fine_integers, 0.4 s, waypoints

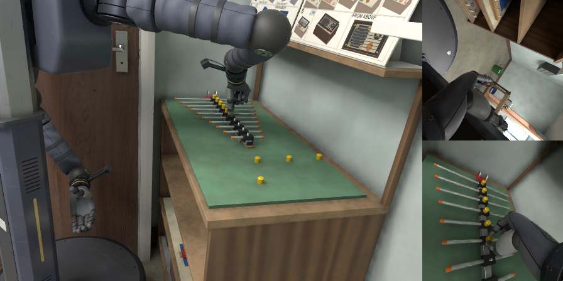R 501 -278 857, 0 1 -100, 94 34 0, 3, tips 15 34 124, 16 60 125, 6 45 63, -10 43 56, -22 41 51. L 0 -103 621, -67 -57 48, 5 61 79, 96, tips 15 12 123, 21 -106 124, 4 -106 125, -13 -107 122, -28 -104 102. Base. Camera -488 -865 1217, 77 51 -38, 58 -81 9
50108,-27760,85707,-17965,-25698,-74,350,1527,3389,12441,1596,5962,12508,645,4515,6295,-969,4328,5563,-2199,4142,5072,-36,-10326,62098,8516,-6596,-3752,9600,1502,1197,12309,2110,-10566,12423,396,-10620,12530,-1256,-10691,12154,-2815,-10438,10222,0,0,0

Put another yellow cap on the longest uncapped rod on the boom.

50110,-27802,85794,-17966,-25691,-74,497,1528,3229,12435,1583,6153,12528,641,4521,6295,-978,4350,5547,-2135,4063,5134,-30,-10325,62096,8513,-6595,-3752,9600,1500,1197,12309,2112,-10565,12424,396,-10618,12530,-1257,-10691,12154,-2815,-10437,10222,5,0,7
